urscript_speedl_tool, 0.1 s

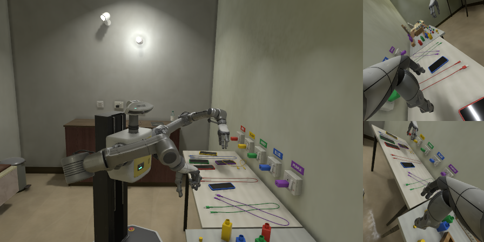R 46 487 966, 7 100 6, 76 -9 64, 66, tips 12 10 134, 26 91 136, 7 92 135, -11 43 71. L 304 488 1658, 2 100 -8, -16 9 98, 90, tips 10 2 134, 25 -103 138, 6 -105 135, -11 -43 72. Base. Camera 690, 1 19 98, 100 -4 0

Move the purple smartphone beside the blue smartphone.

speedl(in_tool([0.000, 0.000, 0.000, 0.00, 0.00, 0.00]), a=5) # right
rq_move(95) # right
set_thumb([0.000, 0.000, 0.000]) # right
set_index([0.000, 0.000, 0.000]) # right
set_middle([0.000, 0.000, 0.000]) # right
set_ring([0.000, 0.000, 0.000]) # right
speedl(in_tool([-0.003, 0.008, 0.003, 0.00, 0.00, 0.00]), a=5) # left
rq_move(33) # left
set_thumb([0.000, 0.000, 0.000]) # left
set_index([0.000, 0.000, 0.000]) # left
set_middle([0.000, 0.000, 0.000]) # left
set_ring([0.000, 0.000, 0.000]) # left
set_base([0.000, 0.000, 0.00])
